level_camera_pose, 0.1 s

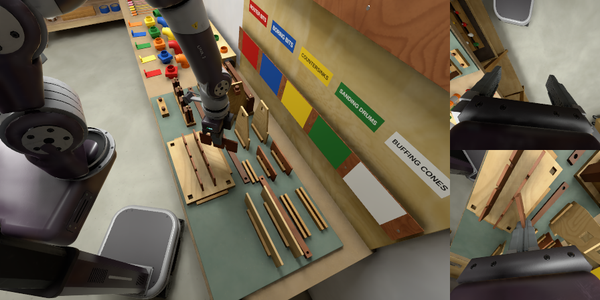R -22 527 391, 1 100 0, 33 0 94, 5. L -613 379 595, 0 100 0, -99 0 13, 94. Base. Camera 679, 0 83 55, 100 0 0
R494632348501600500533500594005 L347595399500600500401500513094 B500500500

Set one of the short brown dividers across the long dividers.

R482630352500600500496500600000
